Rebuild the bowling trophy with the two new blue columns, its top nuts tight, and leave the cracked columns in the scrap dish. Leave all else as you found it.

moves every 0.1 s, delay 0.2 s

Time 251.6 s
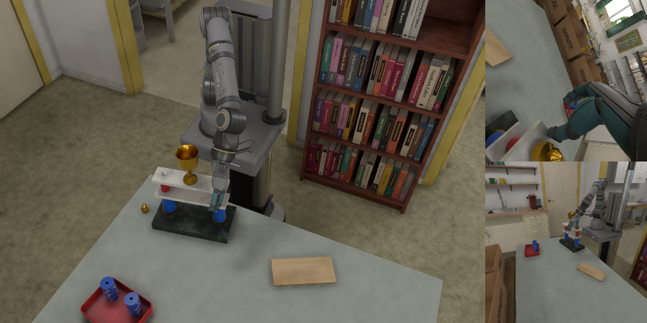C547 R483736442476597502491500400054t513506604i518573606m504573605e483660540

R509500521
R516500513
R518500507
R518500499
R516499492
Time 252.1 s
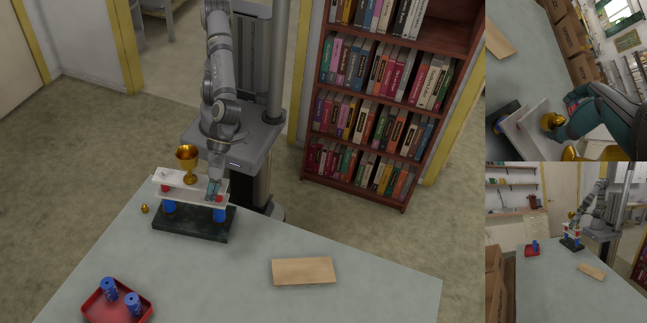C547 R482736451476597502491500400055t511505604i518573606m504573605e484660549

R513500484t503503501
R508500480t502504501
R499500477t501505501
R488500478t500503500
R477500486t499501500
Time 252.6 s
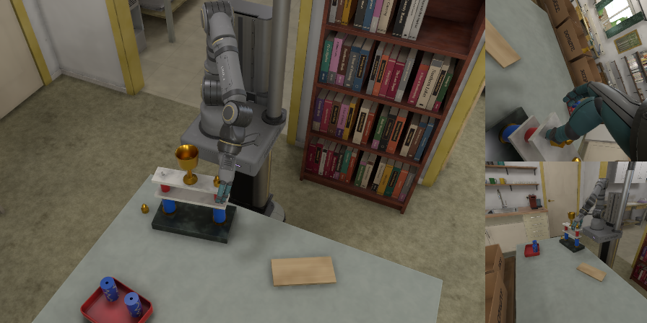C547 R488736448476597502491500400057t514504605i518573606m504573605e484660544

R471500497t499499499
R474499512
R484499522t499499500
R498500525
R510500521
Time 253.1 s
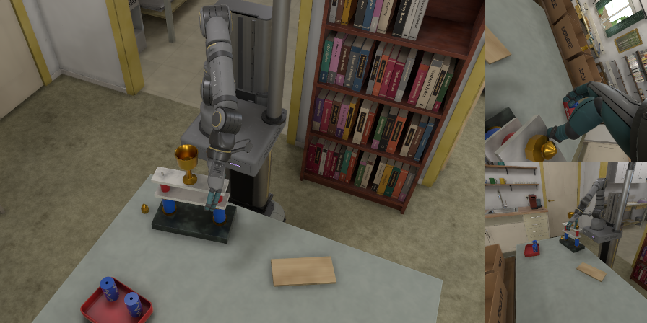C547 R480736443476597502491500400054t513506604i518573606m504573605e483660541

R517500513
R518500507
R517500499t502501500
R516500492t503502500
R513500485
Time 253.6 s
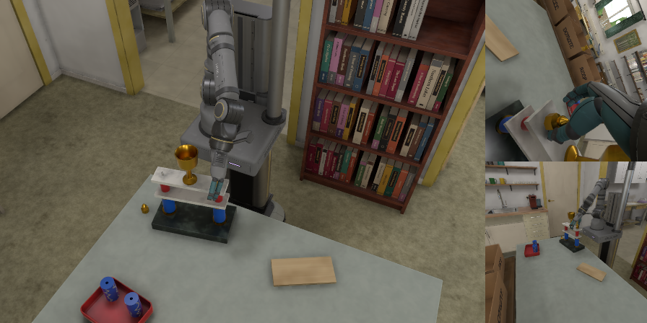C547 R483736452476597502491500400057t511504605i518573606m504573605e484660549

R509500479t503505500
R498500477t501505500
R488500478t500504500
R476499486t499500500
R471499497
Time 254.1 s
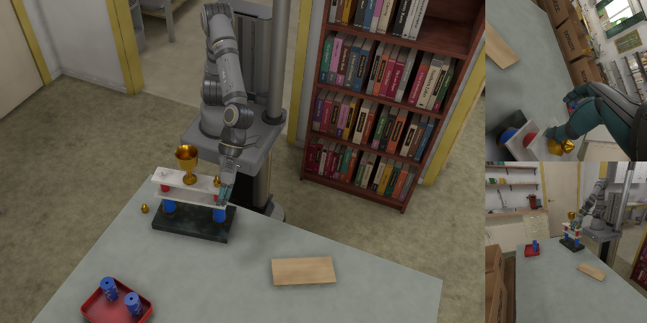C547 R489736446476597502491500400055t514506604i518573606m504573605e484660542

R475499512t499499500
R484500523t499499500
R498500525
R508500521
R507500513
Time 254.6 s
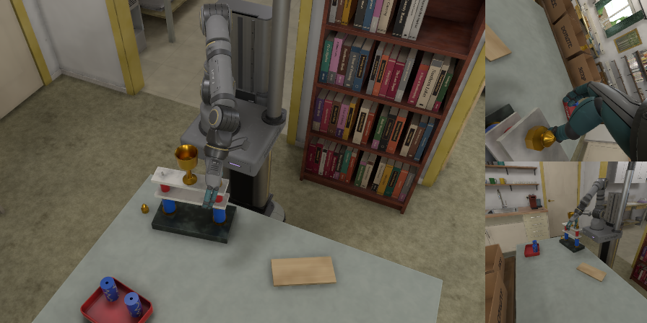C547 R479736446476597502491500400054t513506604i518573606m504573605e484660544

R500500507
R494500504
R494499502
R496499502
hold
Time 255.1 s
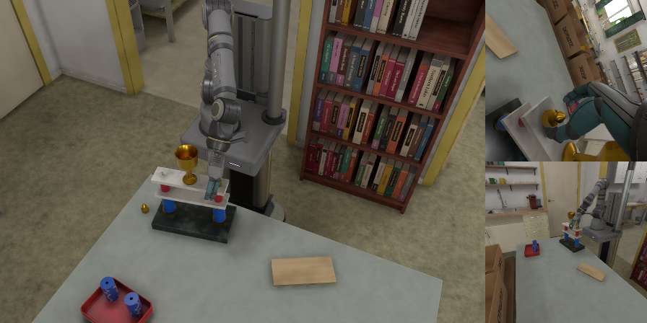C547 R480736452476597502491500400055t512506604i518573606m504573605e485660550

hold
hold
R510500498
R520500497
R523500494
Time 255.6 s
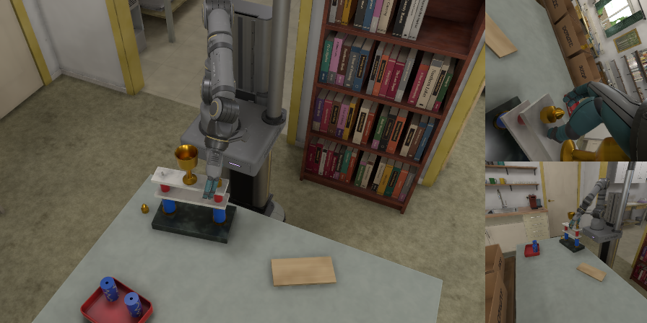C547 R480736453476597502491500400055t512506604i518573606m504573605e485660550

R519500491
R514500485
R509500480t501504500
R498500476t500505500
R487500477
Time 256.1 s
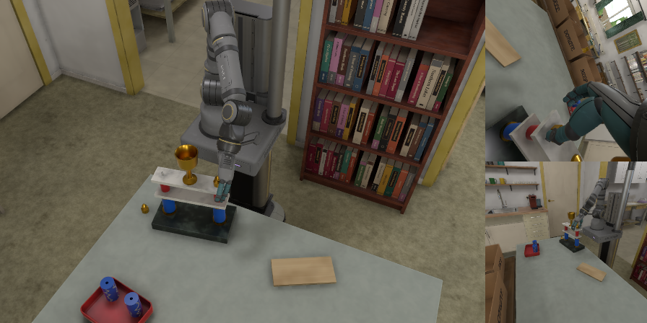C547 R488736449476597502491500400058t513502604i518573606m504573605e485660546

R476500486t500501500
R471500498t500499500
R475499513
R484499523
R499500525
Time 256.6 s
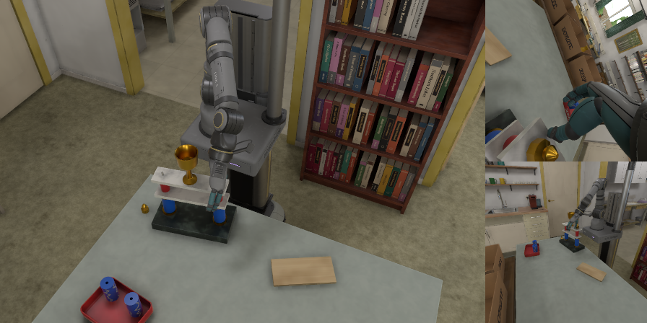C547 R481736443476597502491500400054t513506604i518573606m504573605e483660540

R508500521
R507500513
R500499507
R494500504
R493500502
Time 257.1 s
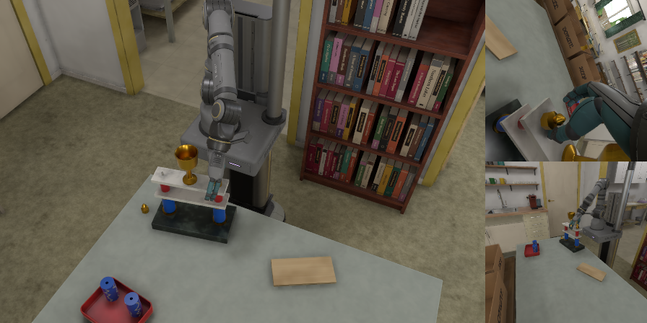C547 R481736452476597502491499400055t512505604i518573606m504573605e485660549

hold
hold
hold
R502500503500497495500t500504500i500499500m500497500
R506499506500494491500t500506500i500497500m500495500
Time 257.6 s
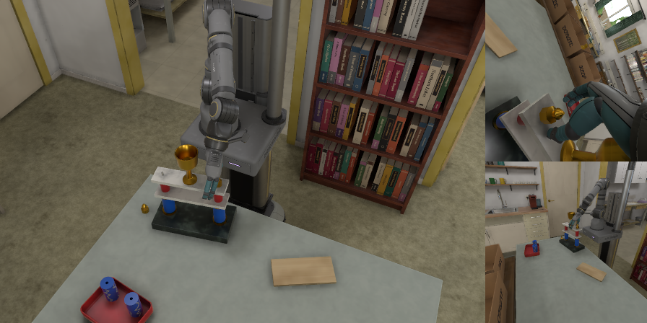C547 R479736452476597502491500400055t513505604i518573606m504573605e485660550

R508499509500491488500
R508499509500491487500t500505500i500496500m500495500
R508500508500491486500t500504500i500496500m500495500
R507500507500491487500t500504500i500496500m500495500
R505499505500495491500t500504500i500495500m500495500
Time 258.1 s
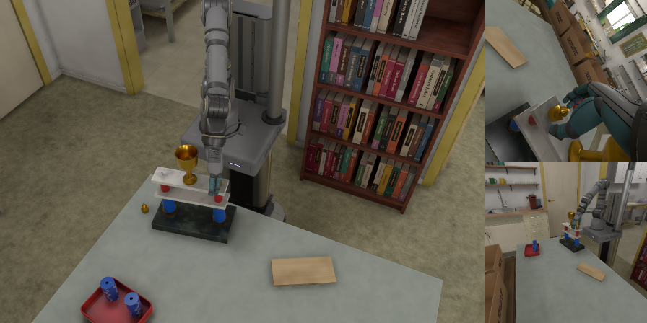C547 R483736455490599500501500400044t513511604i518569606m504567605e484660554

R502500503500499496500t500504500i500495500m500495500
R500500500500503499500t500504500i500494500m500495500
R499500499500504500500i500494500m499495500
R499500499500504500500t500504500i500493500m499495500
R499500500500504499500i500493500m500495500
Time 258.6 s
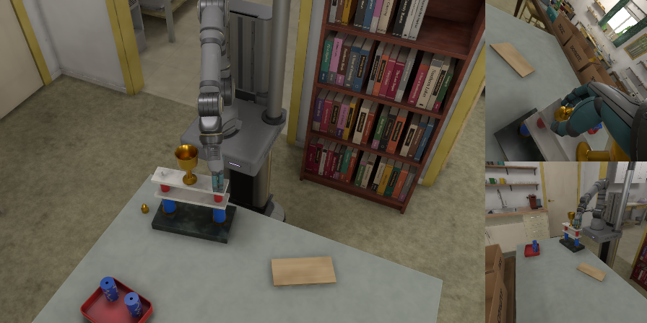C547 R485736457500600500505500400031t513517604i518562606m504560605e481660556

R499500500500504500500t500504500i500493499m500495500
R499500500501504500500t500504500i500493499m500495500
R499500500501504500500t500504500i500498500m500500499
R499500500500506500500t500504500i500499500m500501500
R499500501500518500500t500504499i500496499m500497499
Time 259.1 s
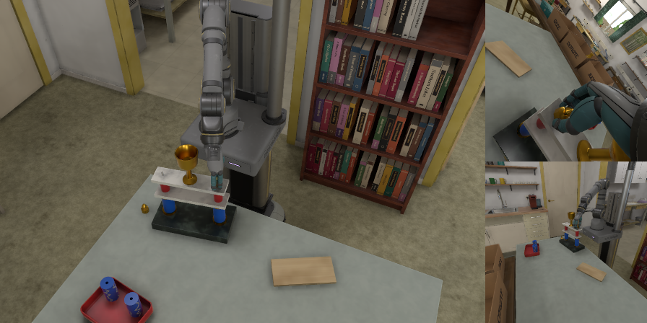C547 R485736457500600500499500400020t513521604i518555606m503554606e482660556

R499500500500532500500t501512497i499489497m500493499e513500498
R499500500501545500500t502520493i499484494m501491497
R499500500500554500500t502521492i499483493m501491496
R499500500500559500500t503520493
R499500500499562500500
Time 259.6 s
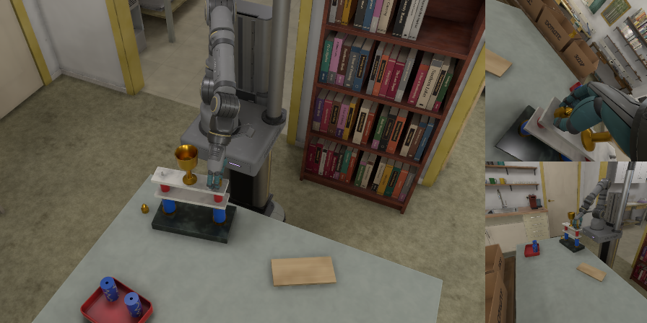C547 R485736457500600501460501409017t512524604i518554606m503553606e486660555

R499500500499563500500m500492497
R499500500500563501500
R499500500500557501500
R499500500501549501500
R499499500500533500500
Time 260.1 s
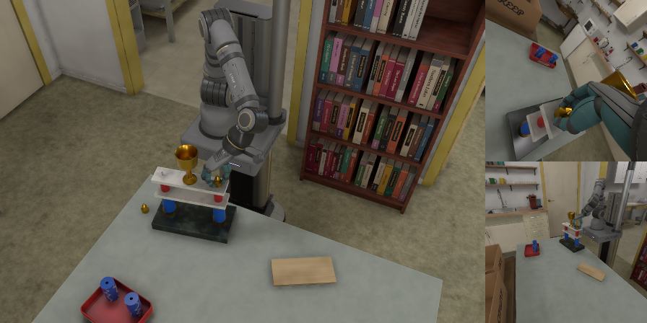C547 R485736457500600500402500479016t513524604i518554605m503552605e484661536

hold
hold
hold
R499500500500515500500
R499500500500530500500
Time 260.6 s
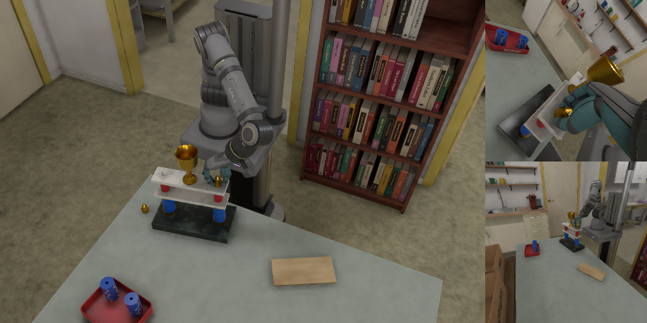C547 R485736457500600500401500516016t513524604i518553605m503552605e481665524

R499500500500541500500
R499500500500541500500
R499500501500529500500
hold
hold
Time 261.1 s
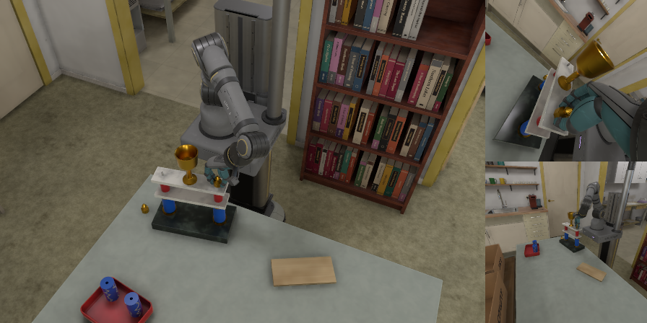C547 R485736457500600500419500559016t513524604i518553605m503552605e480669515

hold
R499499500501500500500
hold
Rt502511497i499492498m500496499
R499500500500498500500t499500500i500499500m500499500
R499500500500497500500t500499500i500501500m500501500
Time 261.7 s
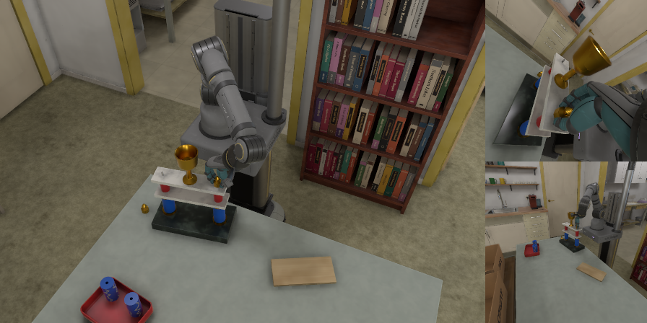C547 R484736457500600500424500564016t513524604i518553605m503552605e480670513

R499500500500496500500t500499500i500501500m500502500
R500500500500490500500t500498500i500502500m500503500
R500500500500478500500t500497500i500503500m500503500
R499500500500465499500t500494500i500506500m500508500
R499500500500455499500i500506500
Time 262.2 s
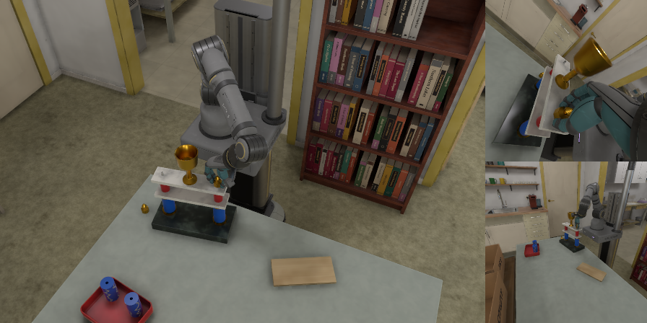C547 R485736457500600500420499560021t513522604i518556605m503554605e480670514

R499500500500449500500i500506500m500505500
R500499500499446500500t499500500i500505500
R499499500499445500500t500501500
R499499500500445500500i500501500
R499500500500445500500i500498500
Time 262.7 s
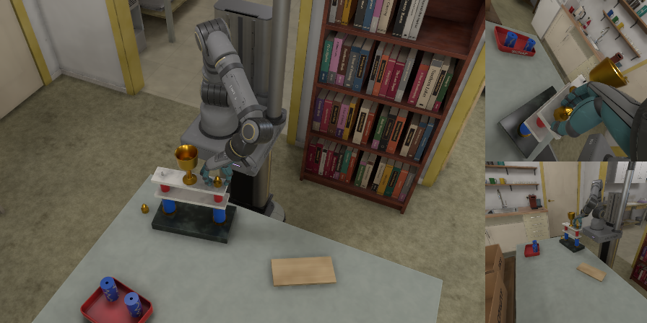C547 R485736457500600500400500498033t513516604i518563605m503561605e482663528

R500500500500446500500i500497500
R500499500500449500500
R500499500500454500500t500504500m500498500
R499499499499465500500t499500500m501500500
R499499499499480500500t500499500i500499500
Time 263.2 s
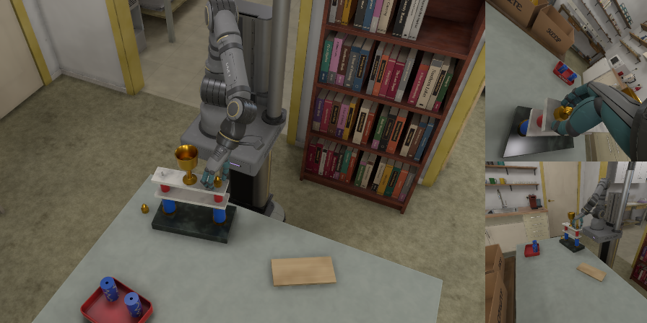C547 R485736457500600501434500425032t513517604i518562605m503561605e488660550

Rt500498500
Rt500499500
R499500499
hold
Rt500505500i500495500m499495500
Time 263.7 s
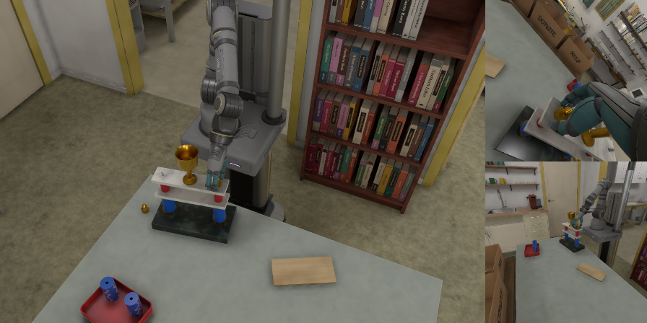C547 R485736457500600500460500408031t513518604i518561605m504561605e487660555

R499500500500502500500
R499500500500503500500i500495500m500495500
R499500500500504500500t500504500i500495500m500495500
R499500500500504500500t500504500i500497500m500495500
R499500500500504499500t500501500i499500500m500495500
R499500500500504499500t501507498i499494498m500498499
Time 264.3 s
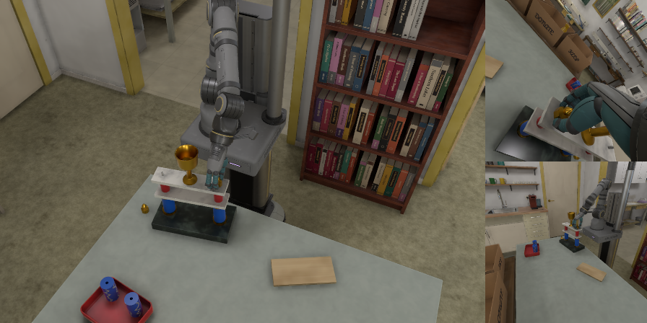C547 R485736457500600500457499410020t513522604i518556606m503555606e488660555

R499500500501504500500t501516495i499488496m500495497
R499500500501514500500t501516495
R499500500501530500500t501516495i500487496m501494497
R499500500500545500500m501494498
R499500500500552500500t501517495
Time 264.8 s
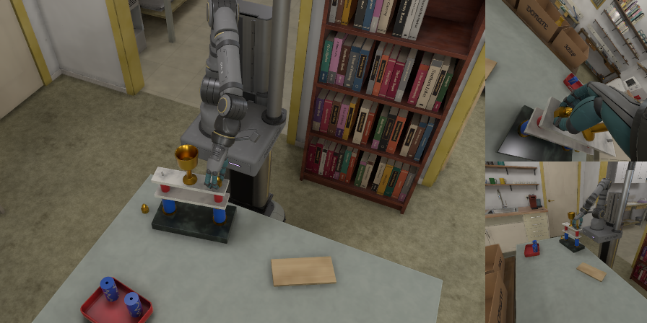C547 R485736457500600500446500416017t513524604i518554605m503554605e488660553

R499500500499544501500t501519493i499486495m500493497
R499500500499527501500t502521492i498485495m500492497
Rt502522492i498484495m500491497
Rt502515495i498488496m501494498
Ri499488496
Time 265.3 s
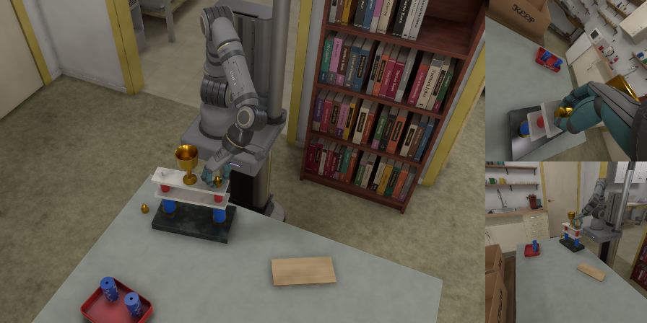C547 R485736457499600500408499461016t512525604i518554605m503554605e485661539

Rt502518494i499487495
R499500500500511499500t502522492i499485494m501492497
R499500500500532499500t502523491i499484494
R499500500500550499500m500492497
R499500500501560500500
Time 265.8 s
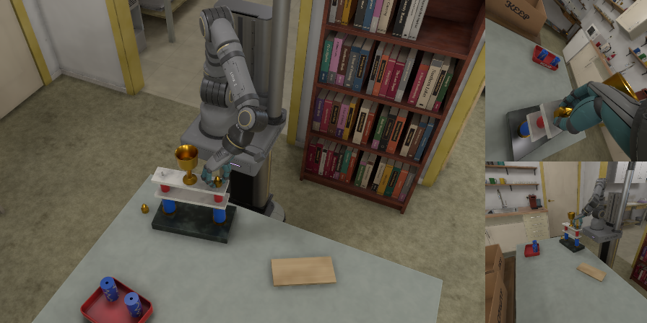C547 R485736457500600499405500468016t513525604i518553605m504554605e484661538

R498500500501551500500
R498500501501531501500
hold
R499500501
hold
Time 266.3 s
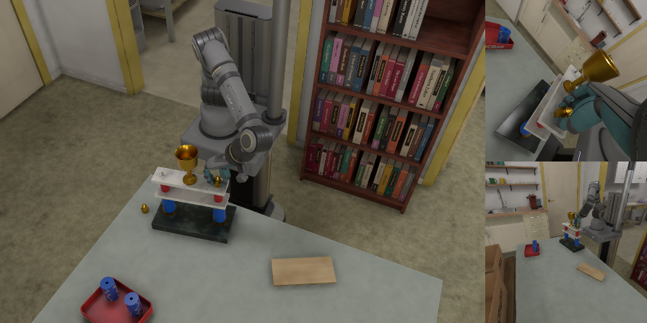C547 R485736457500600500407500536016t512525604i519553605m503553605e480667519

hold
R499500501499517499500
R499500501499533499500
R499500501500532500500
hold
hold
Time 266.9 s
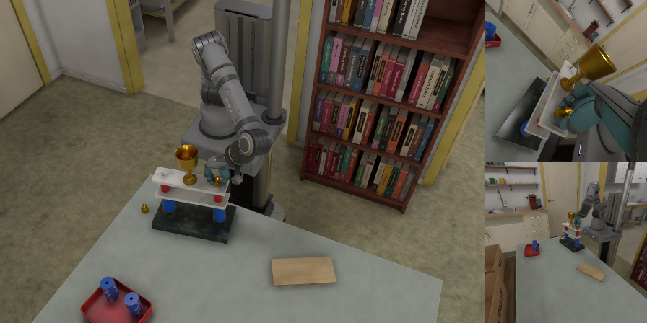C547 R485736457500600499415500552016t513525604i519553605m503553605e480669515

hold
hold
R499500501500498499500t501512497i499492498m500496499
R499500501500497499500t501500500i500499500m500499500
R499500501500496500500t500499500i500501500m500501500
R499500500500494500500t500499500i500501500m500502500
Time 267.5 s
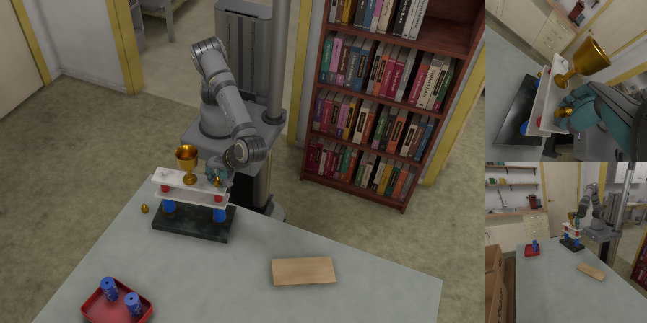C547 R485736457500600500424500565016t513525604i519553605m503553605e480670513

R499500500500483500500t499499500i500502500m500503500
R499500500500470500500t499498500i500503500m500503500
R500500500500456500500t499494500i499507500m500506500
R500500500500448500500i499507500
R500500500500443500500t499494500i498507500
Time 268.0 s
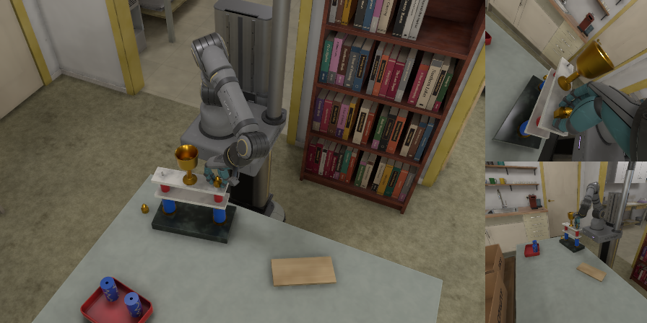C547 R484736457500600500413500549022t513522604i519556605m503556605e480668516

R499500500500442500500t500497500m501501500
R499500500500441500500t501500500
R499500500500441500500t500502500
R500500500500441500500t500502500i500500499
R500500500500441499500t500504500i500498500m500499500
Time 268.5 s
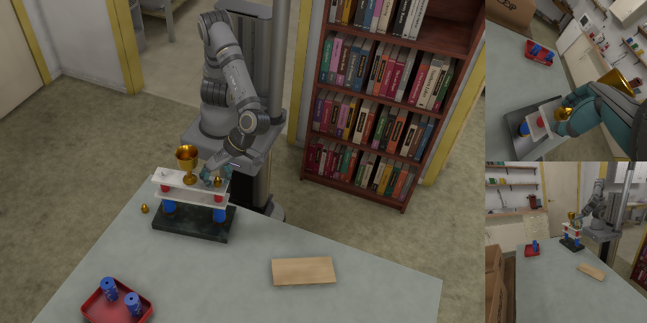C547 R485736457500600500406500467034t513516604i517564605m503561605e484661537

R500500499500444499500t500508498i501494499m500498499
R499499499499446500500t500513497i500491499m500496499
R500499499499450500500t499498500i501498500m500501500
R499499499499455500500t499493501
R498499498499467500500t499492502i501504501m500503501
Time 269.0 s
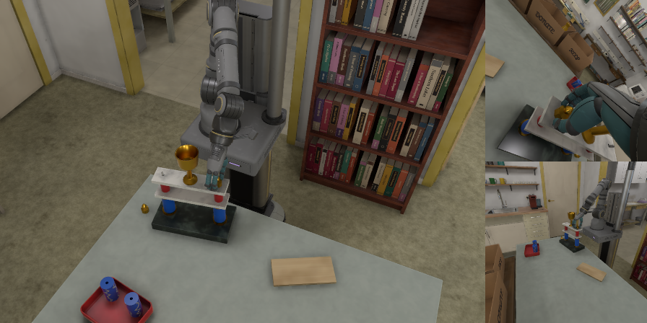C547 R485737457500600501464501407023t513524603i517559604m504559604e487660555

Rt500496501i500502501
hold
hold
R500500500500499500500t500501500
hold
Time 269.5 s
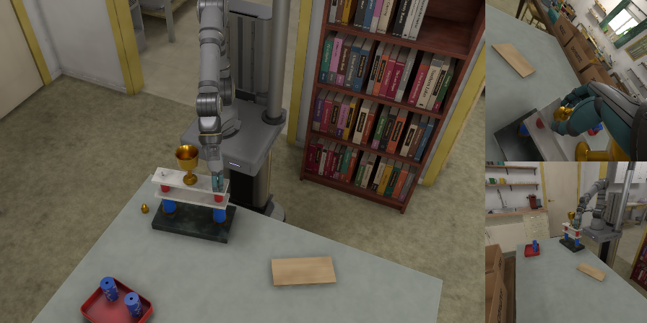C547 R485736457500600500508500400032t512517605i518562606m504561605e481660556

hold
R499500500500502500500t500502500i500497500m500499500
R499500500501503500500t500506500i500494500m500495500
R499500500501504500500i500493500
R499500499500504500500t500506500i500493500m500495500
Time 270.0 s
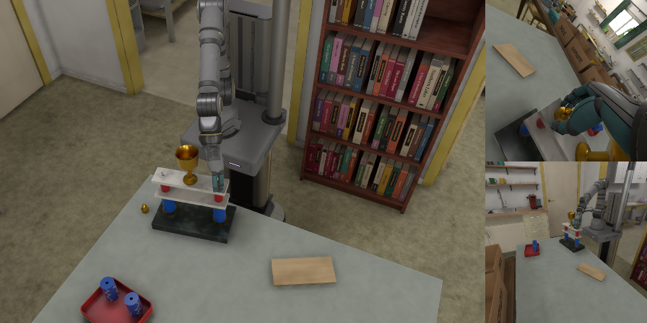C547 R485736457500600499507499400029t513518605i518560606m504560605e481660556

R499500499500504500500t500505500i500493500m500495500
R499500500500504500500t500500499i500498500m500495500
R499500500500504500500t500502499i500497499m500499500
R499501500500507500500t501512497i499490497m500498499
R499501500500519500500t502521494i499485495m500495497
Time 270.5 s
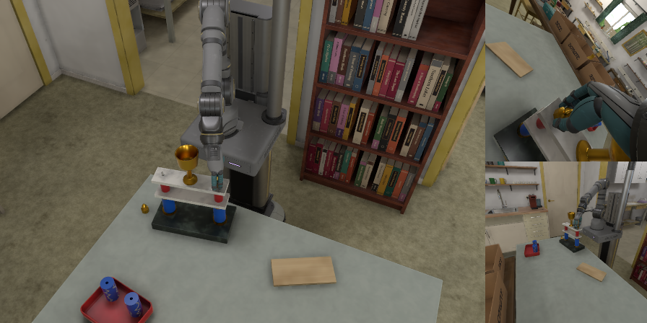C547 R485736457500600500501500400020t512522605i518555606m504554606e482660556

R499500500501534500500t503527490i499481493m500492496
R499500500501546500500
R499500500500551500500t504524491
R498500499499540500500
hold
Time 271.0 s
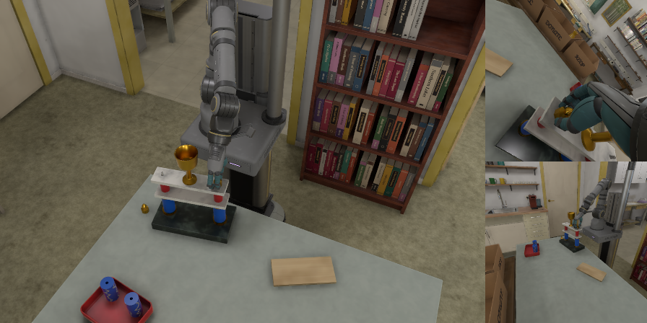C547 R485736457500600501460501408016t511525604i519554606m503554605e487660555

R498500500499508500500
hold
hold
hold
R499500500501521499500t505525490
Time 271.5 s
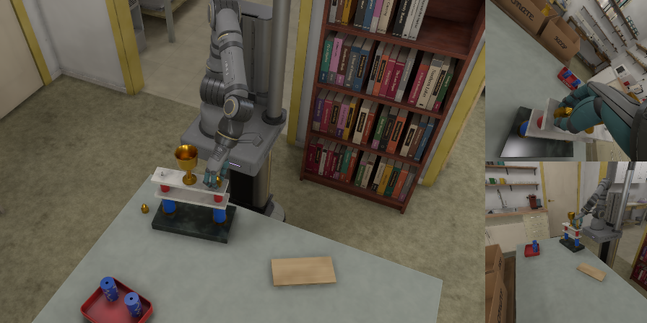C547 R485736457500600499437499423016t511524604i519553606m503553605e489660551

R499500500501542499500
R498500500501558500500
R498500500500559501500
R498500500500542501500
R499500500500522500500
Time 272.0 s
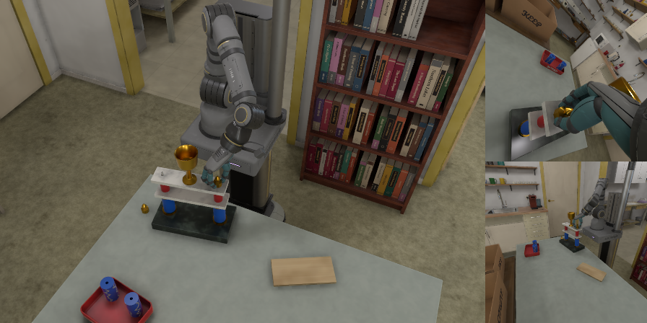C547 R485736457500600500408500461016t512525604i519553606m503553605e486660542

hold
hold
hold
R499500501500521500500
R498500501500542500500t506524490i498481492
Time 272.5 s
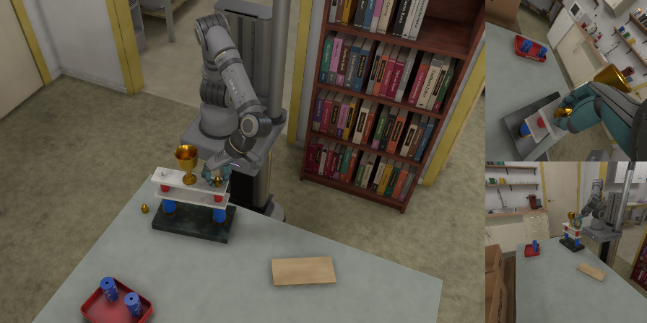C547 R485736457500600500401500489016t512525604i519553606m503553605e481662530

R498501500501558500500
R498501500501558500500
R499500500501541500500
R499500500500521500500
hold
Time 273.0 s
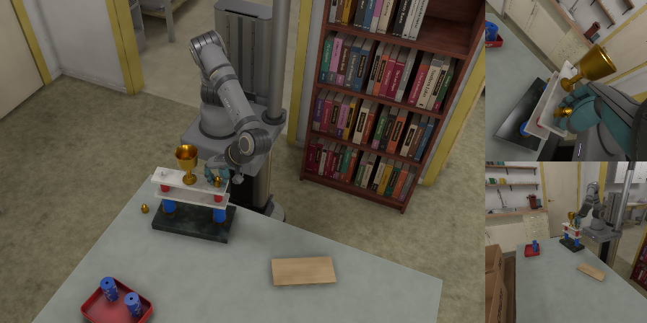C547 R485736457500600500414500552016t513524604i519553606m503552604e479668516

hold
hold
R499500500500499499500t502513496i498490497m500497499
R499500500500497499500t499500500i500499500m500499500
R499500500500496500500t500499500i500501500m500501500
R499500500500494500500t500499500i501502500m500502500
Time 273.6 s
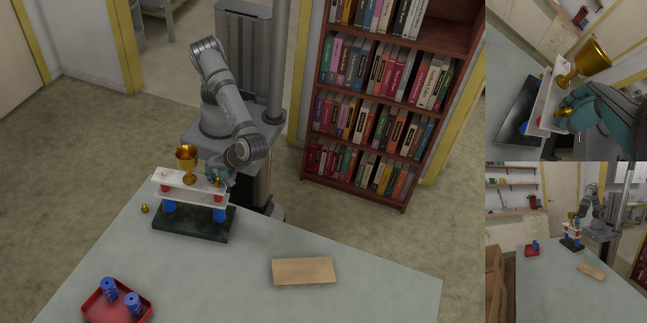C547 R485736457500600500420500560016t513524604i519553606m503552604e478670513

R499500500500484500500t500499500i500502500m500503500
R499500500500472500500t500498500i500503500m500503500
R499500500500460500500t500494499i500508499m500506500
R500500500500452500500t500496500i499508499
R500500500500447500500i499507499
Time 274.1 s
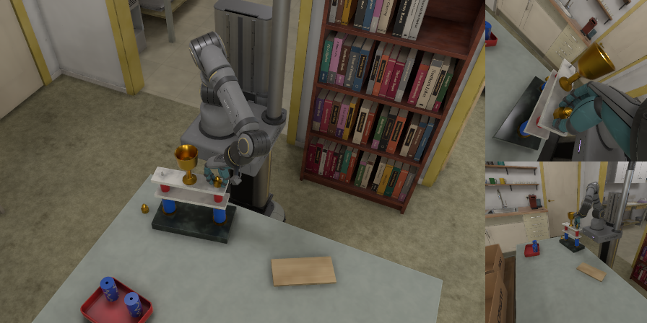C547 R484736457500600500411500545022t513521605i519556606m503556605e479668517

R500499500500445500500i499503500
R499499500500445500500i499499500
R499500500500446500500
R499500500500446500500t500501500i500498500
R500500500500446500500
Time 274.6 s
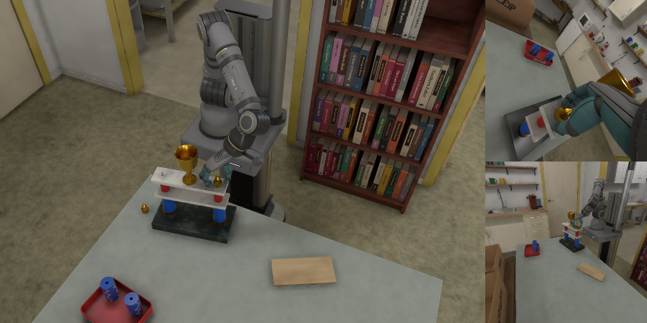C547 R485736457500600500405500468032t513517605i518563605m503560605e484661536

R500499500500451500500t499500500
R499499500499458500500t498500500
R499499499499473500500
hold
Rt500499500
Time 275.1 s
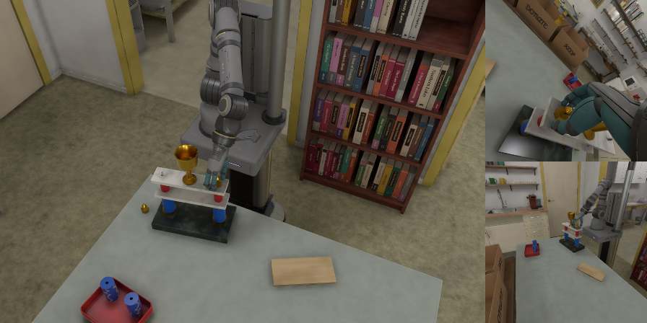C547 R485736457500600500454500411030t513518604i518562605m503560605e489661554

hold
R499500500
hold
hold
R499500500
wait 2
R499500500500501499500t500505500i500496500m500496500
R499500500500503499500
R499500500500504500500t500505500m500496500
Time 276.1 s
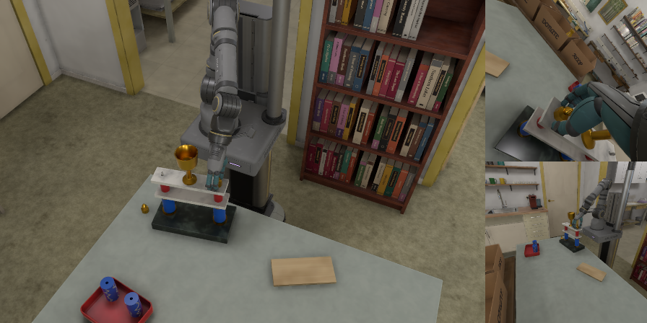C547 R485736457500600500464500407031t512517604i518561605m503560605e488661555

R499500500500504500500t500505500i500496500m500496500
R499500500500504500500t500504500m500496500
R499500500500504500500t500504500i500499500m500496500
R499500500500504500500t501503499i500498500m500499500
R499500500500507500500t501512496i500492498m501497499
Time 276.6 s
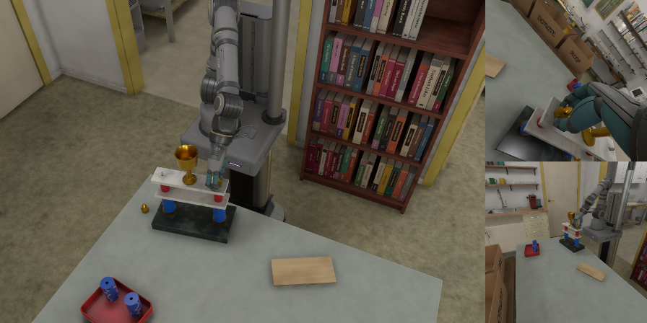C547 R485736457500600500459500409020t512523605i518557605m503555605e489661555

R499500500501521500500t503520492i499486496m501494497
R499500499501537500500t502519493i499487496
R499500499500549500500t502519493i499486495m500493497
R498500499499551500500t503521492i499485495m500492497
R498500499499537500500i499485495
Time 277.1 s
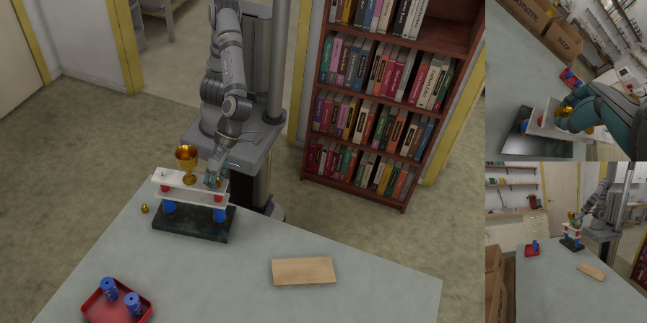C547 R485736457500600501434501425017t512526604i518556605m504554605e489660552

Rt504522492
hold
hold
hold
R498500500500514500500
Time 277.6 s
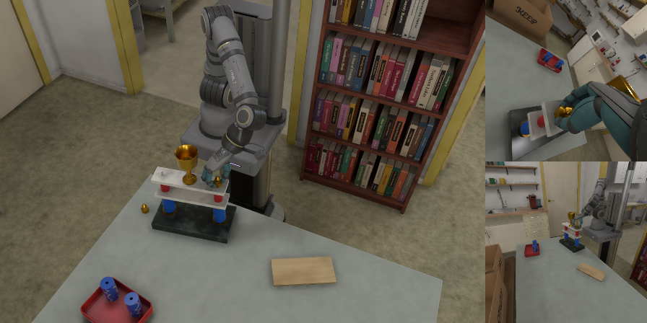C547 R485736457500600500410500457016t511526604i518555605m503554605e485660540

R498500500500527500500
R498500500500537500500
R498500500500537500500
R498500501500527500500t506523491
hold
